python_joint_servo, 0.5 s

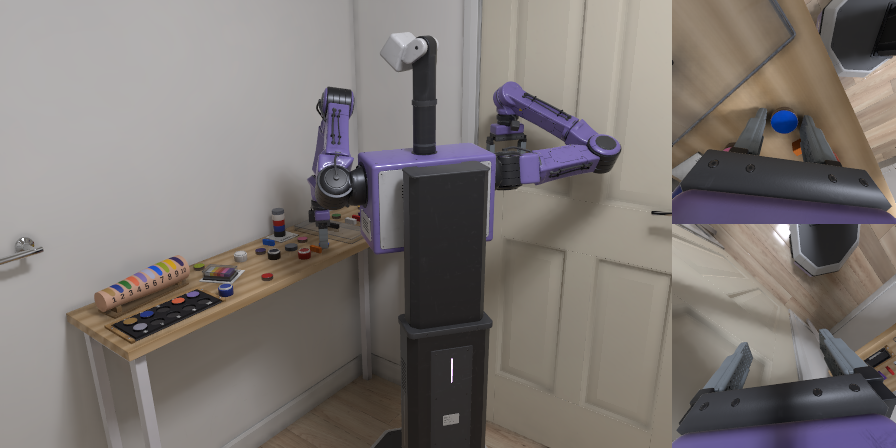R joints 78 95 135 129 -5 -151 102, 322 -368 279, 0 0 -100, 0 100 0, 94. L joints 138 -12 -3 112 32 -32 75, 458 225 18, 0 0 -100, -99 14 0, 48. Torso joints 754. Base. Camera -1455 510 756, 93 -16 -33, -19 -98 -5
right.servo_j([1.354, 1.659, 2.352, 2.249, -0.086, -2.633, 1.774])
right.gripper.move(0.094)
left.servo_j([2.408, -0.211, -0.055, 1.957, 0.563, -0.562, 1.302])
left.gripper.move(0.048)
torso.move(0.754)
base.move(0.000, 0.000, 0.000)

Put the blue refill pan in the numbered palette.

right.servo_j([1.354, 1.660, 2.351, 2.249, -0.087, -2.632, 1.772])
left.servo_j([2.409, -0.210, -0.053, 1.960, 0.563, -0.558, 1.301])
left.gripper.move(0.030)
